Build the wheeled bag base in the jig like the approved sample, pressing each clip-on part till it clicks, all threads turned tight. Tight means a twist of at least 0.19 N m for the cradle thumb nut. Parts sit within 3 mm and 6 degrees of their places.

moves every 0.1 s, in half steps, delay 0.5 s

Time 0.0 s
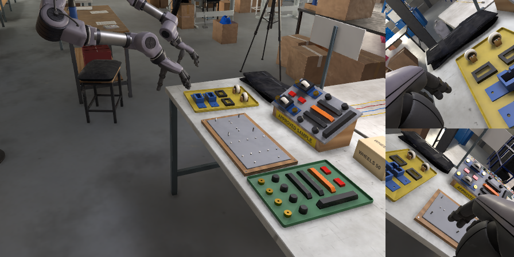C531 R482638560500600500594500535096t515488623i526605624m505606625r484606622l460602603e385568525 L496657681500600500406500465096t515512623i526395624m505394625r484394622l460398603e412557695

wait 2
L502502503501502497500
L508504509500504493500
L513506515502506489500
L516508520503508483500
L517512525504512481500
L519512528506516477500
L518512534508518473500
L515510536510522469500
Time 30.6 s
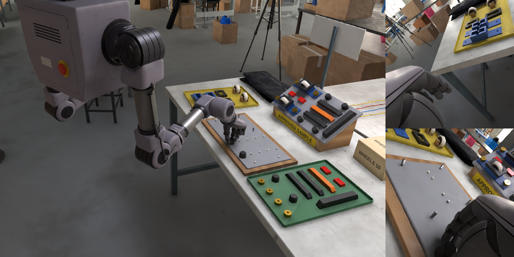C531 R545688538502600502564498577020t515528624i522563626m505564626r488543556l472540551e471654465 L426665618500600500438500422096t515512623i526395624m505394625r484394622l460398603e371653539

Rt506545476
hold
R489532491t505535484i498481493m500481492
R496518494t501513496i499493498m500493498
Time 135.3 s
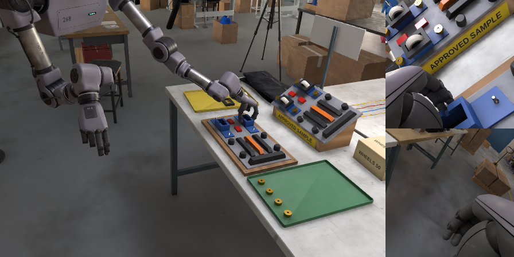C531 R433644455500600500536500407029t515525624i522569625m505569625r489540566l473538560e374633529 L568686580500600500407500464042t514484625i523427626m505426625r488457556l472460550e471609595

L510446589500504500500t500490500
L511462603500504500500t500494500i500505500m500505500
L513474605500504502500t500495500i500505500m500505500
L513482609500504502500t500499500i500502500m500501500
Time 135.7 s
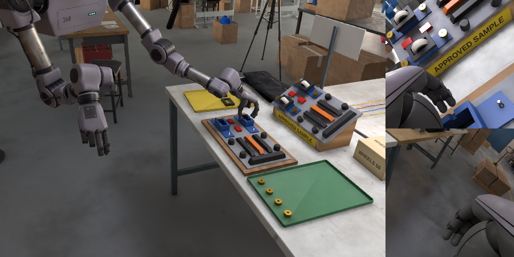C531 R433644454500600500536500407029t515525624i522569625m505569625r489540566l473538560e374633529 L568680582500600500407500464051t514488625i523421626m505421625r488458558l472461552e469613598

L513488609500504500500t501491498i500504499m500504499r500500499l500500499
L511494609500504500500t500499500i500501500m500501500r500501500l500501500
L513498611500504500500t500493498i500505499m500504499r500500499l500500499
L513502609t499502500i500499500m500500501r500500501l500500501
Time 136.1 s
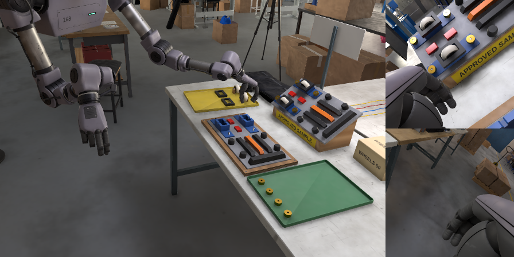C531 R433644455500600500536500407029t515525624i522569625m505569625r489540566l473538560e374633529 L570668599501600500406501467037t515479625i523426626m505426625r489460566l473462559e467618612

L513510605500502500500t500502500i500499500
L510524593500504500500
L507534577t500502501
L503534540
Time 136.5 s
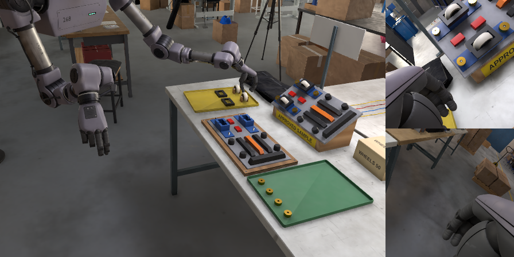C531 R433644455500600500536500407029t515525624i522569625m505569625r489540566l473538560e374633529 L572665623500600500405500470027t516473624i522431625m505431625r489460565l473462559e468616631

L501528512
L500516498
hold
hold
